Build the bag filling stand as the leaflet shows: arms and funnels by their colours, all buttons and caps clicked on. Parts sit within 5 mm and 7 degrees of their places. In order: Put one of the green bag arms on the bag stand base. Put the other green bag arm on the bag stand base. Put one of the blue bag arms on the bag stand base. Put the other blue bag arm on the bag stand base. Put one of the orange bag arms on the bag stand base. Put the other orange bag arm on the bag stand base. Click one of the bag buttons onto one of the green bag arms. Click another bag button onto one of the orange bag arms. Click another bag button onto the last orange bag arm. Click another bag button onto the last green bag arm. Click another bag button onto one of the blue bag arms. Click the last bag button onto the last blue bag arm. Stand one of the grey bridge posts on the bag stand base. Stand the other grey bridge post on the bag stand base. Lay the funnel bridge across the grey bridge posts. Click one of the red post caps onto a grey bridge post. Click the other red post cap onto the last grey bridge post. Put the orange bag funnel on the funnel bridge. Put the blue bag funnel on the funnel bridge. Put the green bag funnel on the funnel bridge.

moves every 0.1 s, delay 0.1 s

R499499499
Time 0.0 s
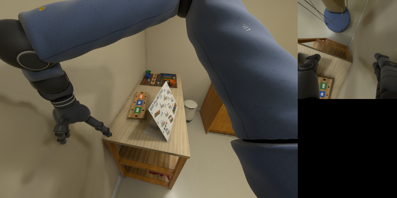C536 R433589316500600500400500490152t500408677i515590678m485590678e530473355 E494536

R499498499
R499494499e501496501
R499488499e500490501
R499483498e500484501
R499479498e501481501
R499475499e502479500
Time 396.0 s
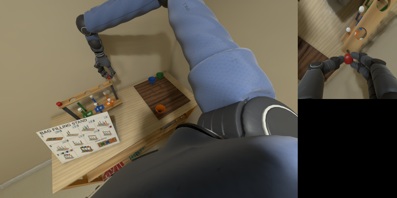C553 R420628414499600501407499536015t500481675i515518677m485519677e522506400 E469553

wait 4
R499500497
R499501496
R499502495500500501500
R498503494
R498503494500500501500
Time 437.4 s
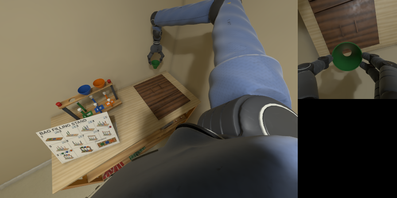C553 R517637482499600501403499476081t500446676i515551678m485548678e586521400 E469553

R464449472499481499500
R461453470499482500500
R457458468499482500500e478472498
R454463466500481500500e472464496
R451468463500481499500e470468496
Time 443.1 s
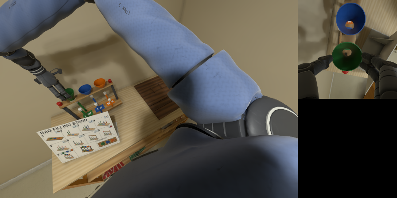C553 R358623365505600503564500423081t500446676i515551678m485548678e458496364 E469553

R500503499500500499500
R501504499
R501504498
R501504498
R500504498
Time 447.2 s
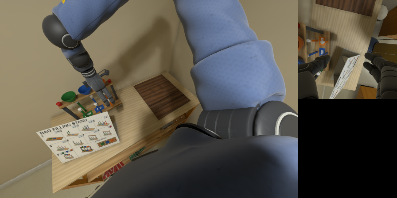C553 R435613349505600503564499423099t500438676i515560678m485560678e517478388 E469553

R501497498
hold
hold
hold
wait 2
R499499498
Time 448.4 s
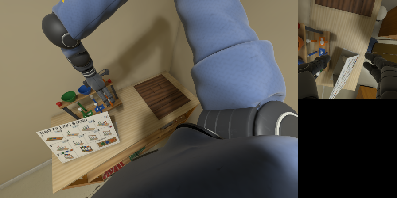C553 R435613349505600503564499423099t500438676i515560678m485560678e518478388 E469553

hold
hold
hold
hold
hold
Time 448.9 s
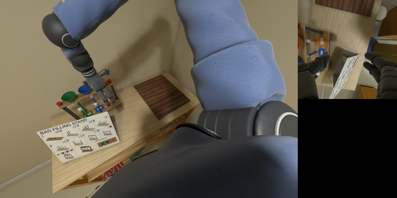C553 R435613349505600503564499423099t500438676i515560678m485560678e518478388 E469553

done
